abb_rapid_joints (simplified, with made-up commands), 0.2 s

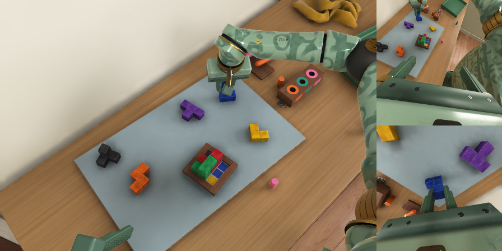R joints 102 70 -103 87 -124 90 -138, 520 -495 76, 11 -12 -99, 77 64 0, 24. L joints 84 29 -39 122 -105 104 -30, 357 20 347, -12 -73 -67, -99 7 11, 110. Torso joints 279. Base. Camera 266 57 848, 30 -42 -86, -83 -55 -2
T_ROB_R: MoveAbsJ [102.0,69.6,-102.8,86.8,-124.1,89.8,-137.6], v10, fine, tool0;
T_ROB_R: g_MoveTo 23.6;
T_ROB_L: MoveAbsJ [84.2,28.9,-38.8,122.1,-104.6,104.1,-30.1], v10, fine, tool0;
T_ROB_L: g_MoveTo 110.0;
Set_torso [278.6];
Set_base [0.0,0.0,0.0];

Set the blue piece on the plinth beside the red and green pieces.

T_ROB_R: MoveAbsJ [103.4,69.9,-102.7,87.3,-124.5,91.7,-138.4], v60, fine, tool0;
T_ROB_R: g_MoveTo 21.8;
Set_base [-0.1,0.0,0.0];
